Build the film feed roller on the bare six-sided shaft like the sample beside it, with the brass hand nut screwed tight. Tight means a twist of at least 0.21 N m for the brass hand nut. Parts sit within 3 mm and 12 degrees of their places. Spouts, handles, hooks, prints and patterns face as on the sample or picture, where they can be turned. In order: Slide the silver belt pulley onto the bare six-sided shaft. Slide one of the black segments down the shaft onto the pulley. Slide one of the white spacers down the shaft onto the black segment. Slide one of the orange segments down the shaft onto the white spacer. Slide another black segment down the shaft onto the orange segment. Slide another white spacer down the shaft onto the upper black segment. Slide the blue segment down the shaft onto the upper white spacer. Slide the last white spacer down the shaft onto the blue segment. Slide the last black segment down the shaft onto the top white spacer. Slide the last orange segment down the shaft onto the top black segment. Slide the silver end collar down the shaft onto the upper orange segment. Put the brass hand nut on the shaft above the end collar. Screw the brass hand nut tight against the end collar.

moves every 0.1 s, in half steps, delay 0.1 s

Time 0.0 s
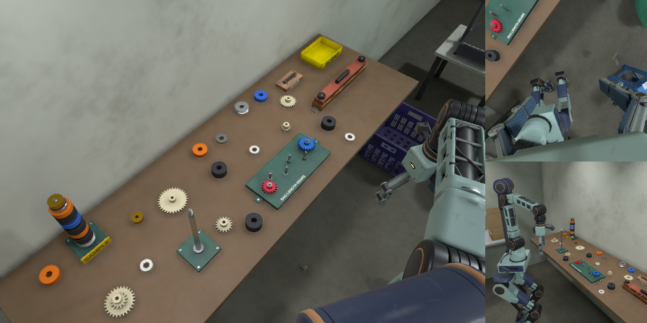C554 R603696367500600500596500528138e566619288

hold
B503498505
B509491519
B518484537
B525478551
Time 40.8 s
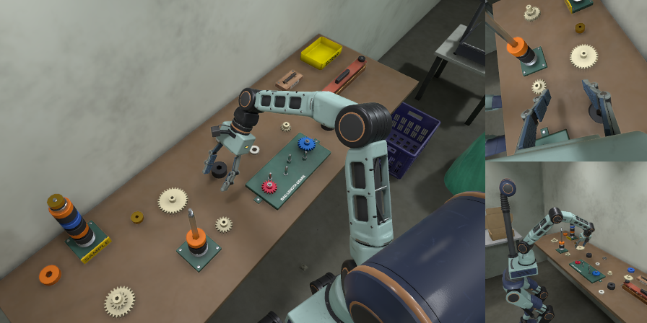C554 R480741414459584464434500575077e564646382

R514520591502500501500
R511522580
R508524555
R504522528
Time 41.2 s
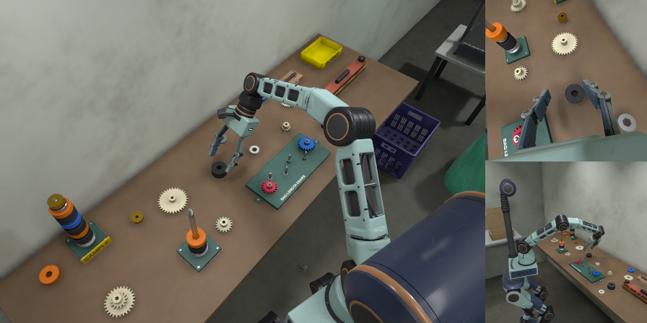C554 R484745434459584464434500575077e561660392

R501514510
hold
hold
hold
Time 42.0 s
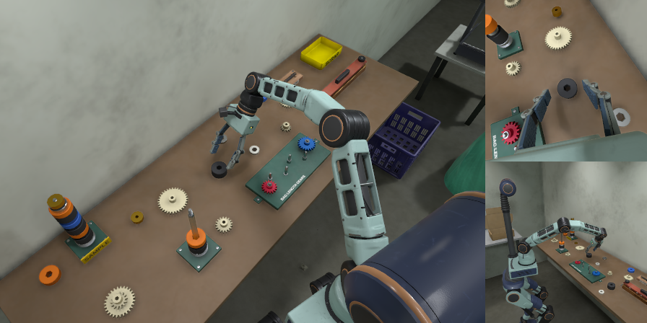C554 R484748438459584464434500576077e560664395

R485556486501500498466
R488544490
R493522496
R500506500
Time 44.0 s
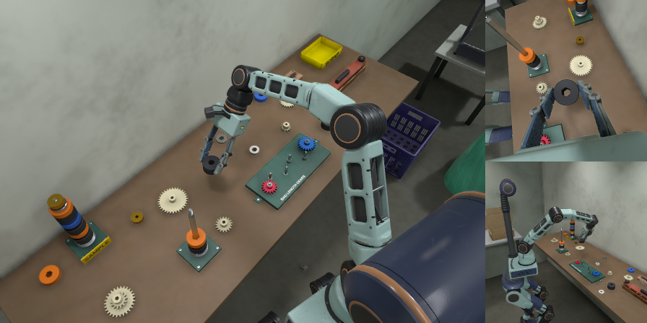C554 R477720412463584461427500568054e561643377

R488416433500488500500
R488418433497490501500
R488420433497490501500
R487426426500488500500
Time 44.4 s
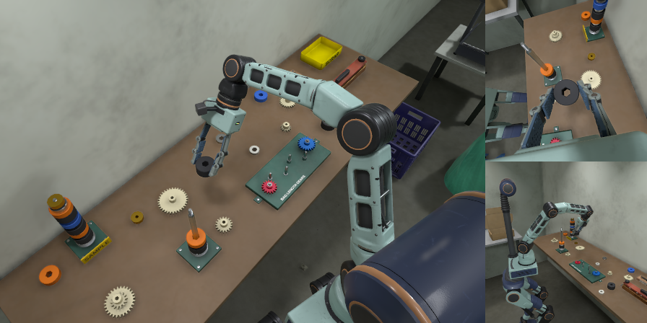C554 R474705399466584458422500563054e561636370

R486436418500488500500
R485450408497488501500
R484466405497490501500
R484484405500494500500
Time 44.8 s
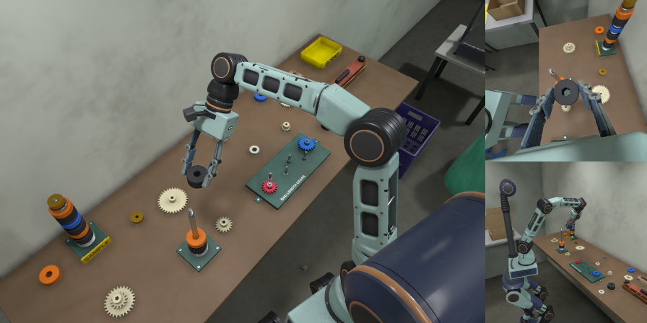C554 R471692380470584455417500556054e561630359

R485496410500496500500
R488500433
R492502460
R497502482
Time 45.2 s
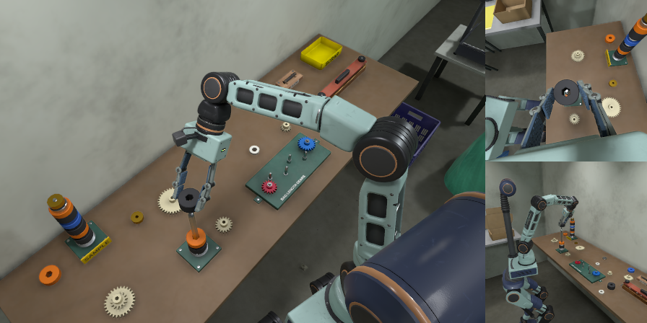C554 R468691363471584455416500554054e562625348

hold
hold
hold
R500508500
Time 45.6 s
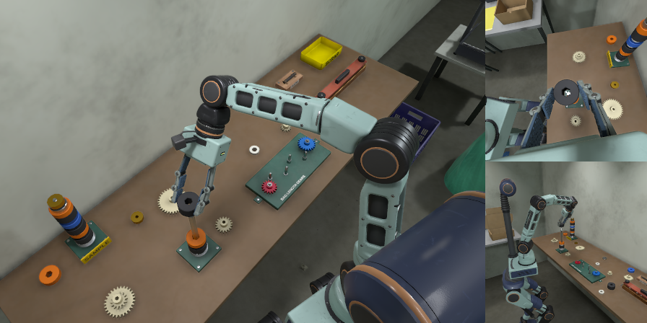C554 R468692361471584454416500554054e562624347

R498520499501500498500
R497532501
R500536500
R502534501
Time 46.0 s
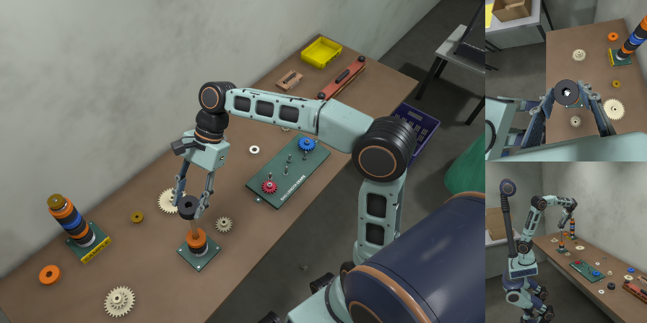C554 R467697361472584455415500553054e561625348

R502530501
R500530500
R500536500
R500556500
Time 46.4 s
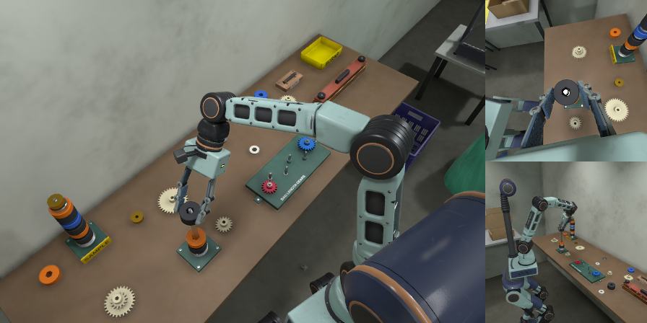C554 R467705361471584455415500553054e561626350

R500576500
R500588500
R500590500
R500578500
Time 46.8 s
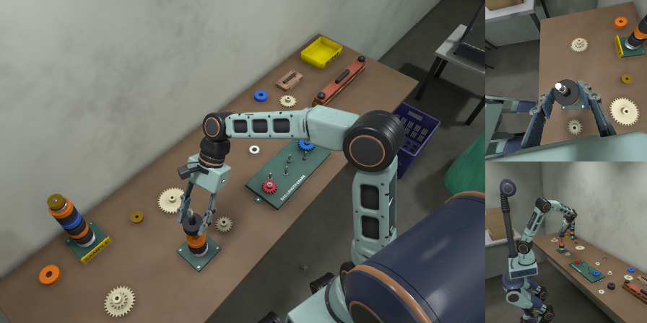C554 R467722361471584454415500553054e559628355

R500562500
R500542500
R500524500502500501523
hold
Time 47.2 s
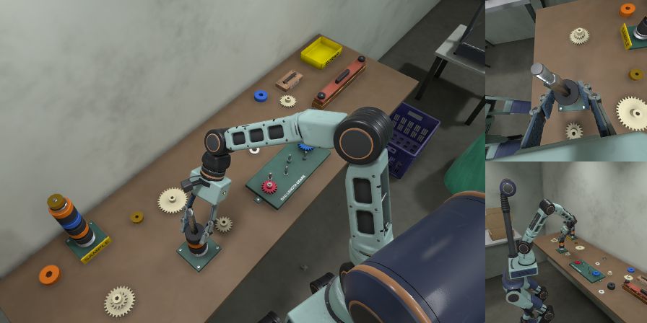C554 R467734362471584454415500553055e557632362

hold
hold
hold
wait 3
R507496511
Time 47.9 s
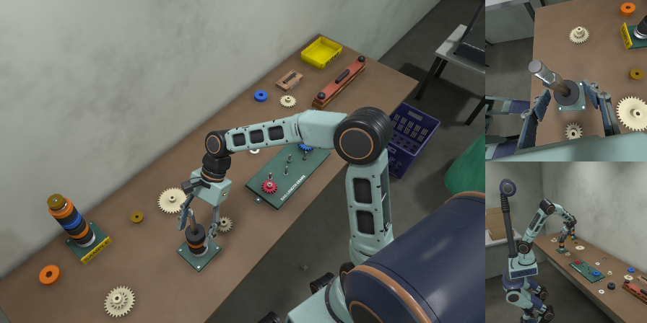C554 R467735361471584455415500553078e557632362

R518488528
R532482554500502500500
R543480574500504500500
R547488586498512499500
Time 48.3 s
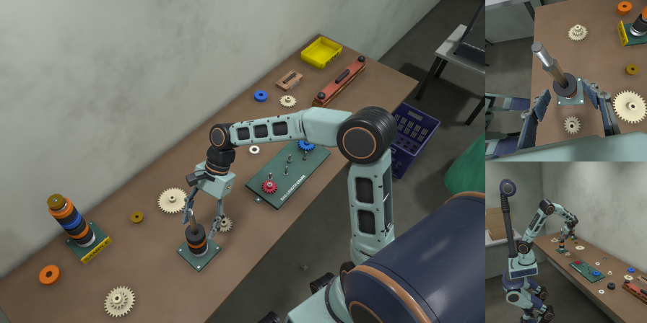C554 R471732368471585455416499554078e560632362

R550502593498522499482
R546510588500530500500
R542514583500534500500
R539514581500536500500
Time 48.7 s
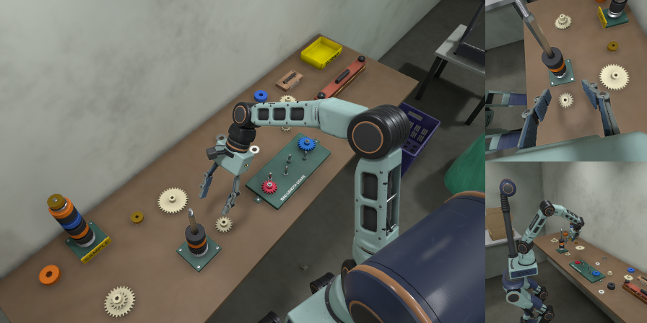C554 R482732387464584459425500566071e566633365

R539516581500538500500
R540514579500538500500
R542516580501538498500
R539516581503536499500
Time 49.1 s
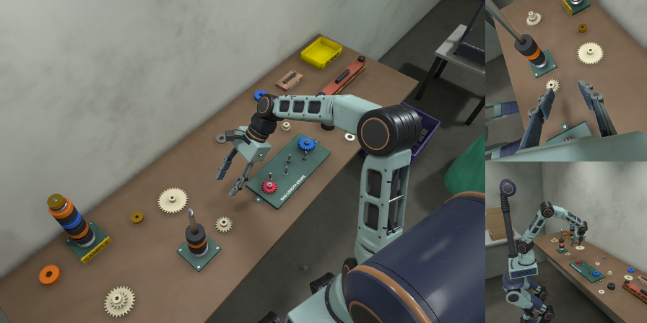C554 R490735405454584470446500584060e571633367

R537514580502536501500
R542514580500538500500
R542514580500538500500
R540514579500536500500
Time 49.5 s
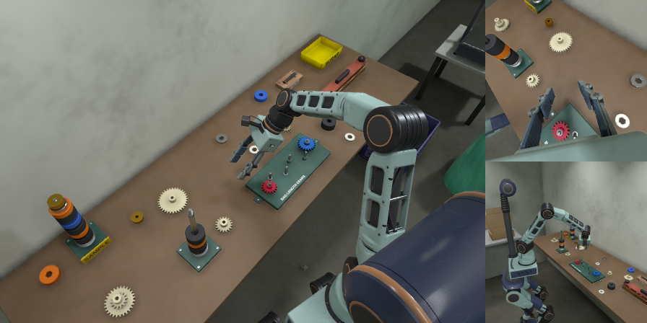C554 R499738422448584485472500596060e575635369

R540516582501538498500
R540516582503538499500
R540516582502536501500
R543522586500530500500
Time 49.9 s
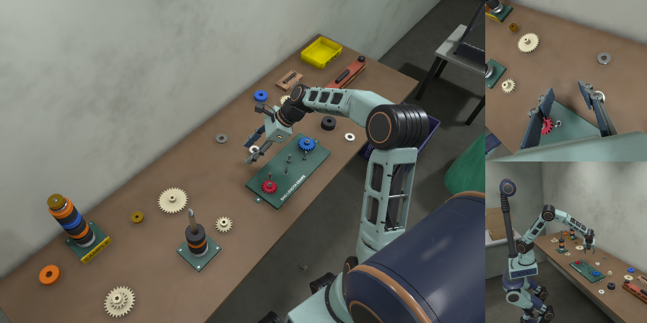C554 R508741440445584500500500600060e577638372

R540528579501520498500
R528530553503510499500
R515528528502506501500
R504516509
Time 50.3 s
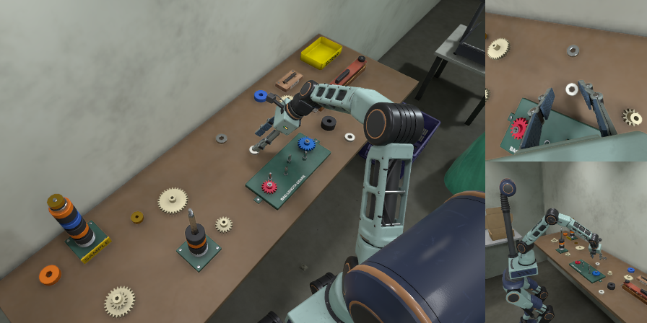C554 R517747457446584509516500599060e580645380

hold
hold
hold
R494512501
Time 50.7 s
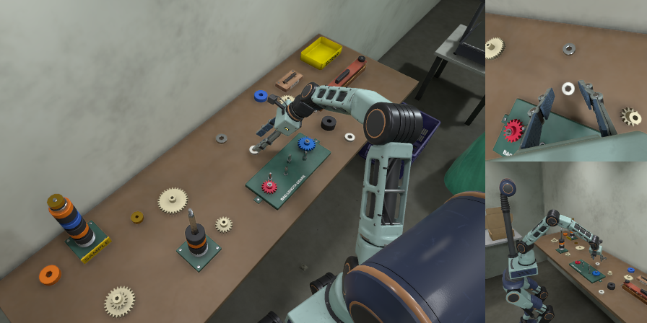C554 R517749458446583510517500599060e580645381

R489526503
R483546504
R481556504501500498466
R486544503
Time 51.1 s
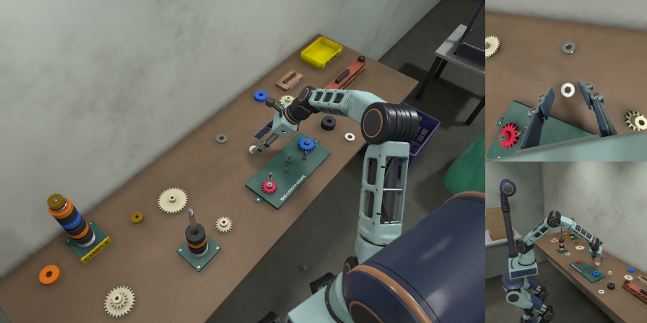C554 R515754458446583510517500599060e579648383

R494520501
hold
R498500499
hold
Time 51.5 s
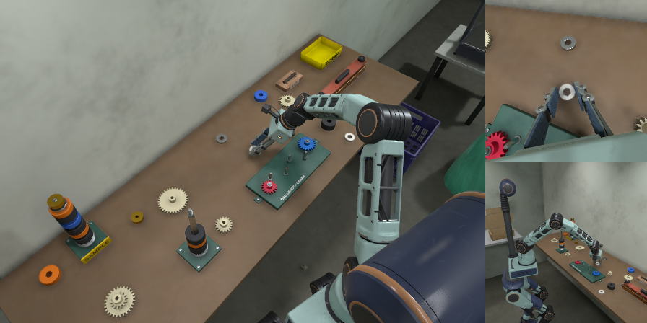C554 R513760459446584510517499599037e578651386

hold
hold
R500498500
R498484499
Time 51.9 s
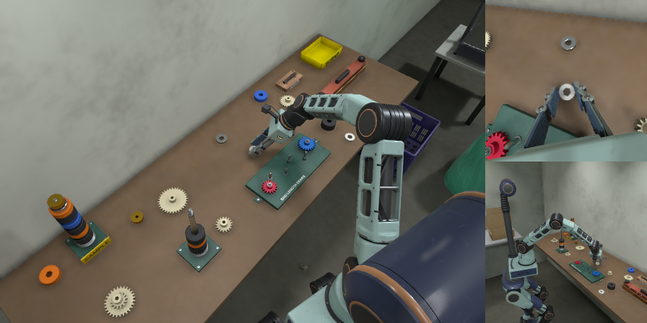C554 R513760459446584510517499599036e578651386

R495466497
R481444486500498500500
R464428470500496500500
R445426456500490500500
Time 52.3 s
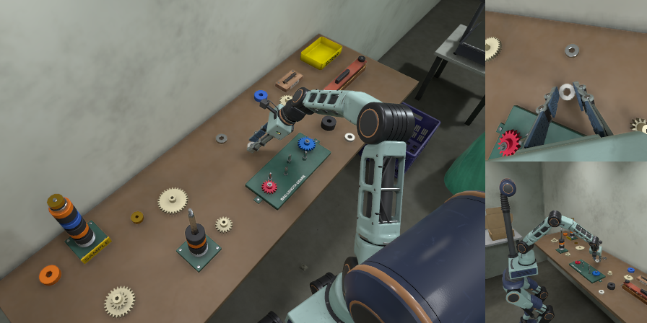C554 R510751456446584510516499599036e577647383

R434434447498484499500
R431440445497478501500
R432436443499472502500
R435436438500470500500
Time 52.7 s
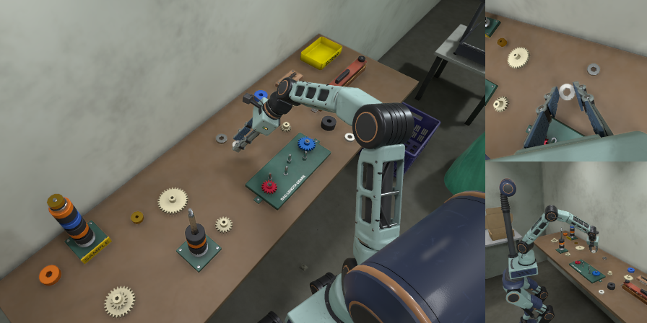C554 R496736445446584502503499600036e571640375

R441436437500470500500
R445434430499470502500
R455434425499470502500
R466434422499470502500
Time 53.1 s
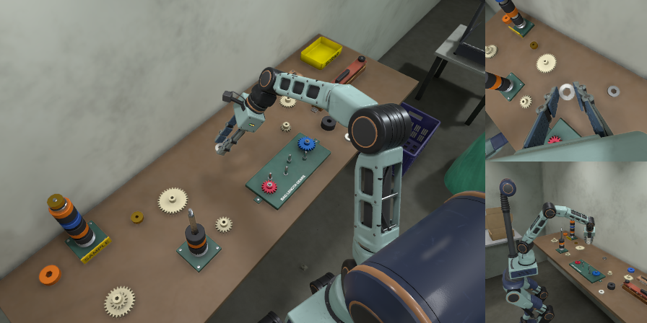C554 R483722430447584490480499598036e567635369

R473432419499468502500
R482436416498470499500
R490436411498470499500
R495438410499468502500
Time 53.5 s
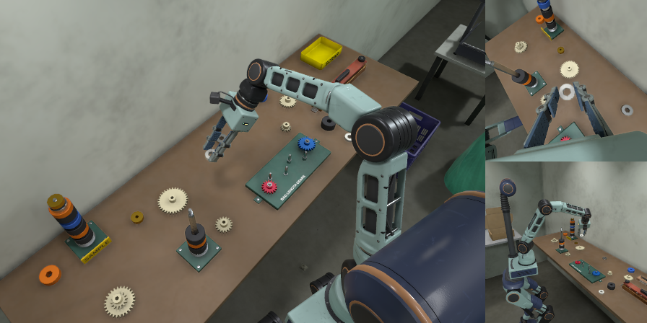C554 R478706409451584477456499590036e566629359

R498440409499468502500
R495448407498470499500
R491456402498470499500
R482466397498472499500
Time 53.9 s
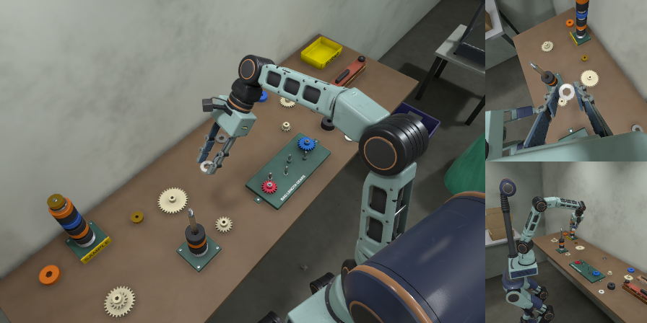C554 R477696391457584468439499579036e566626351

R474478399497476501500
R467490402497482501500
R468500409500488500500
R473504431
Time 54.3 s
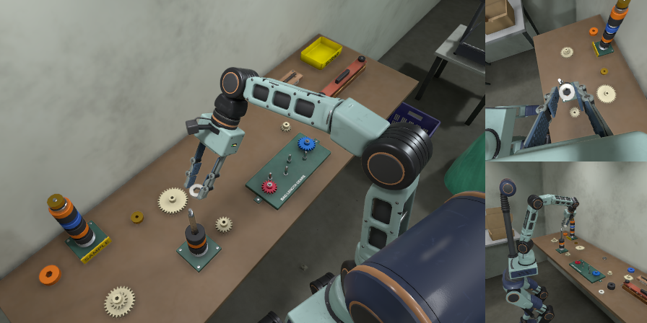C554 R471692369463584461427500568036e565623343

R482506458
R492504483
hold
hold
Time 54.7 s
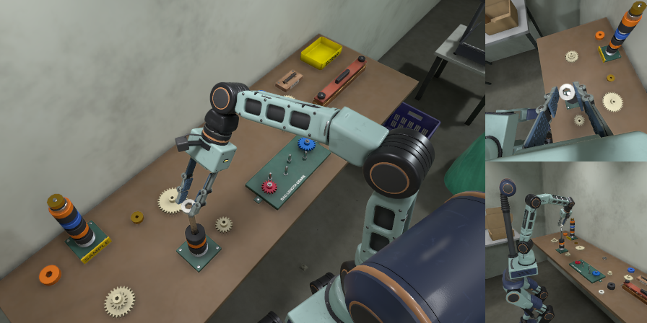C554 R468693361463584460426499567036e564622338

R499510502
R498520503
R498528503
R502532501
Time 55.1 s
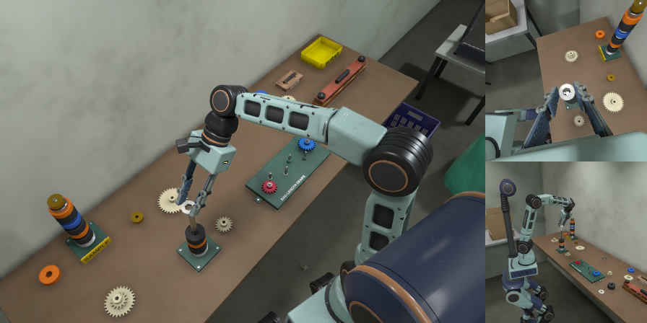C554 R468696361463584460426500567036e564622339

R500534500
R500530500
R500528500
R502528501
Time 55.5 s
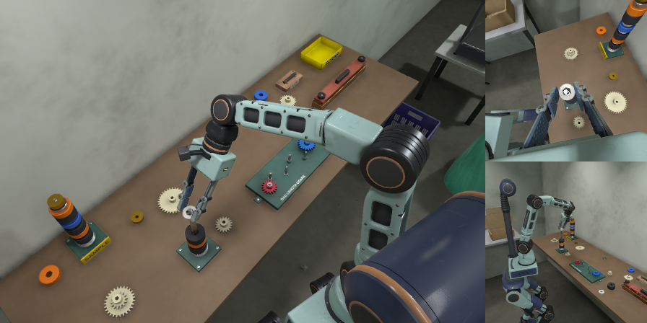C554 R468702362463584460426500567036e563622341

R500540500
R500558500
R498572499
R500578500
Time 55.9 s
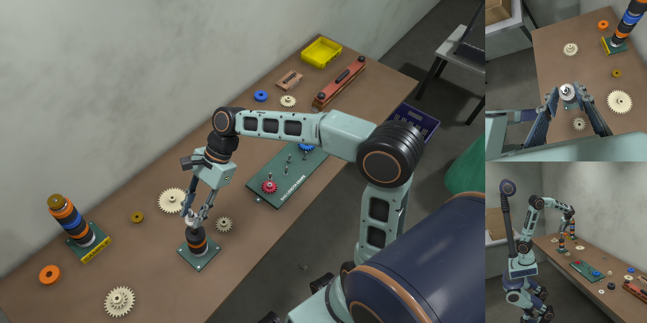C554 R468713362463584460426500567036e563623344

R500568500
R500552500
R500532500
R500520500501500498524
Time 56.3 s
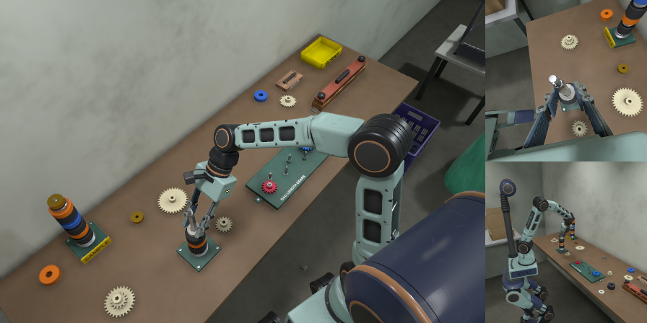C554 R468726362463584460426499567036e561626351

hold
R500502500500500500500
R500500500
hold
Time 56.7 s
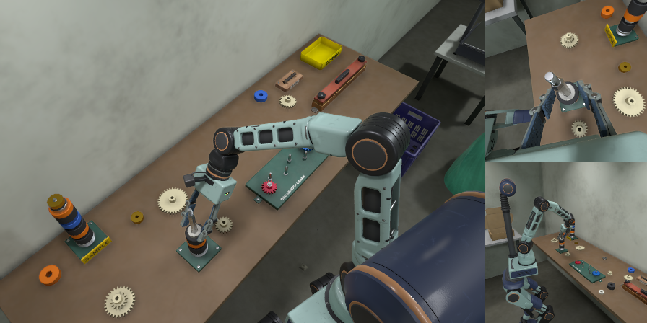C554 R468728362463584460426500567060e560627352

hold
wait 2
R511494512500500500518
R522486528
R538480552
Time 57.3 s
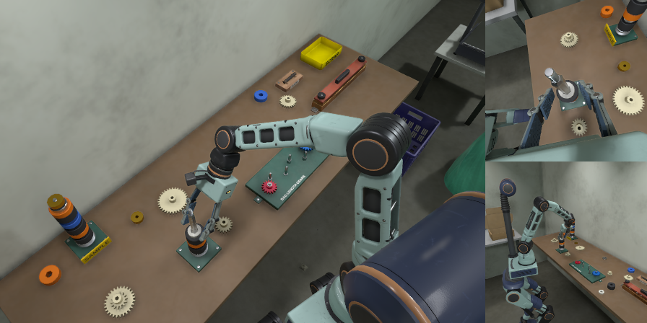C554 R469727363463584460426500567060e561627352

R550480574500502500500
R550490590499508502500
R541502599497514501500
R536512605497522501500
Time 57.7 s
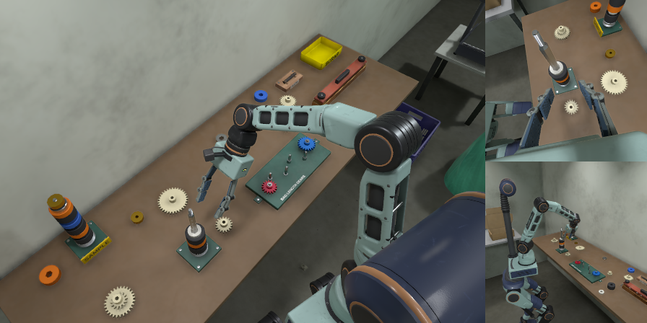C554 R480724383460583462430500571073e566628357

R533516608499528502500
R533516606499534502500
R531516605499536502500
R531516605498538503500
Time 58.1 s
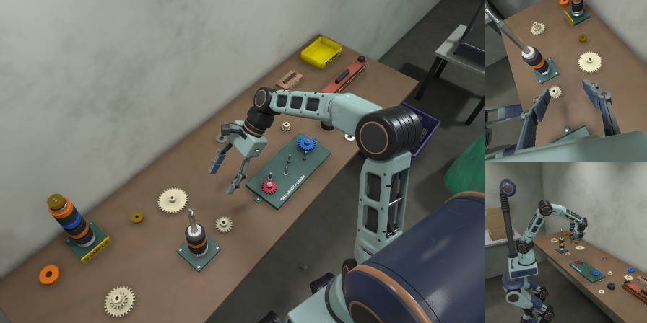C554 R487727404452582469446500584078e569631363

R531516605500540504500
R532514603500540504500
R532514603501538503500
R531516605501538503500
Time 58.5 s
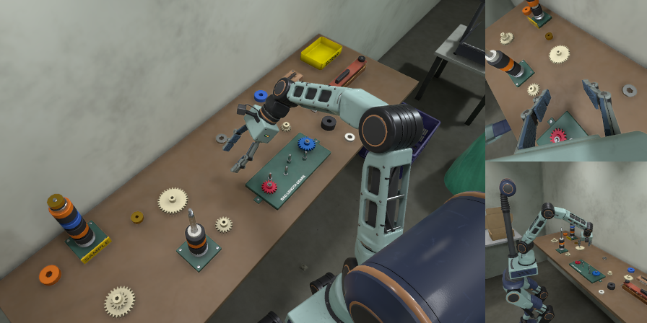C554 R494730426443580483473500596078e572635369

R532516603500540504500
R532514603501540506500
R532514603502538504500
R530516602502538504500
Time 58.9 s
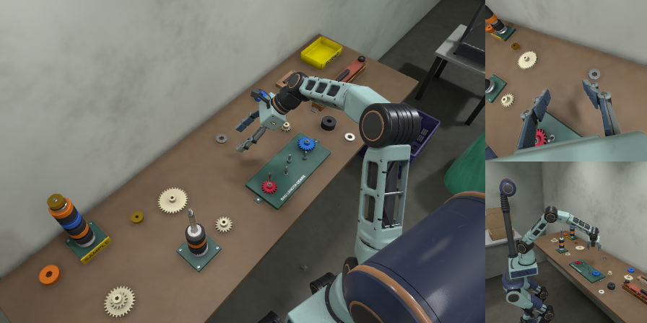C554 R502734452438578503505500600078e576642377

R530516602502540504500
R532514603502540504500
R531514605502540504500
R534516604502538504500
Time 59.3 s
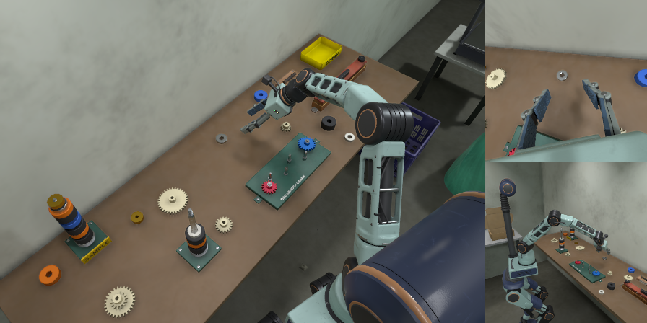C554 R508737472439576519531500595078e576646382

R532516603502538504500
R531514605503540502500
R532514607505538503500
R532516607505534503500
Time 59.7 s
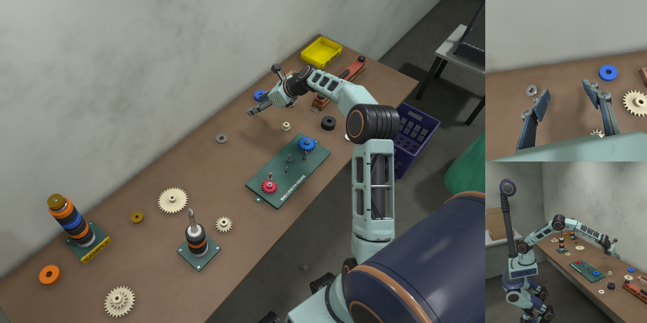C554 R515740495445575537556501583078e573654389

R533518606503528502500
R529518601504520500500
R527522595503514499500
R520528567502508501500
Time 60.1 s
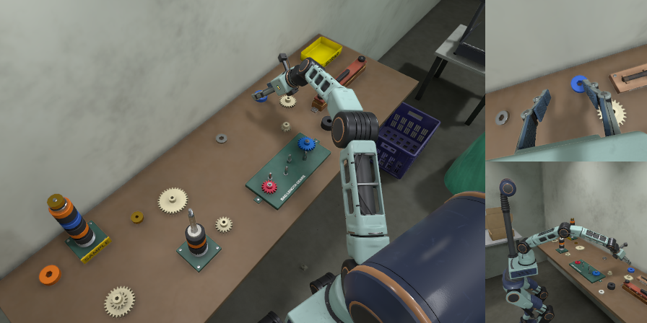C554 R522744518452573548570500571078e569670398

R508530536502504501500
R501514513
hold
R500500500
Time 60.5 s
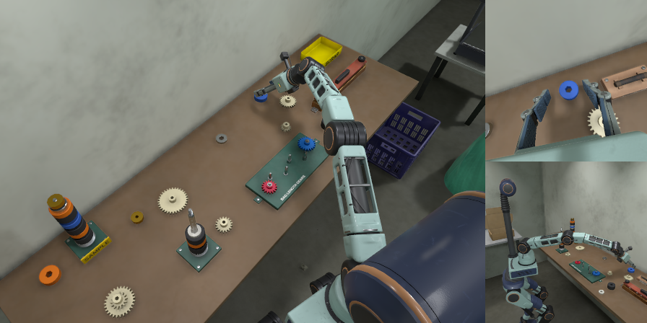C554 R524748525452573549572500569078e567684404

hold
R499502502
R497512505
R494526510
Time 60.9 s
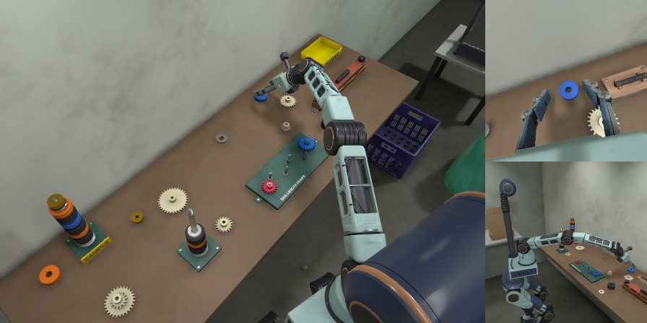C554 R524748525453573550572500569078e567684404

R489548517
R486558519500500500466
R487546513
R494522506
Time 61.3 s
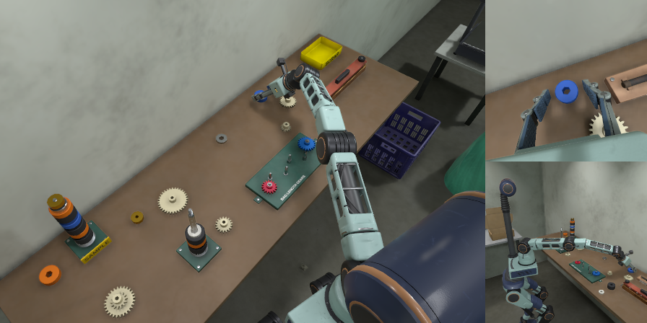C554 R522759528453573549572501569075e565698407

hold
hold
R500502500
hold
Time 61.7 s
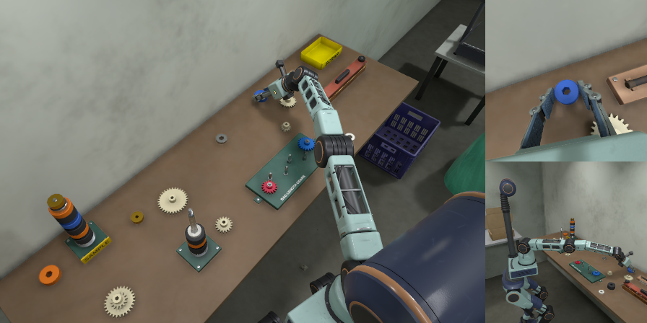C554 R522760529453573550572500569055e564702407

hold
R500500500
R498486499
R499468494
R494450480
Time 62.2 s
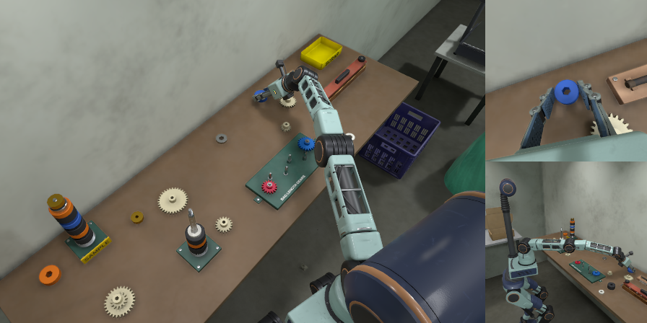C554 R521759529453573549572500569054e564701407

R488444462500498500500
R483444444501496498500
R477450424500492500500
R471454406498486499500
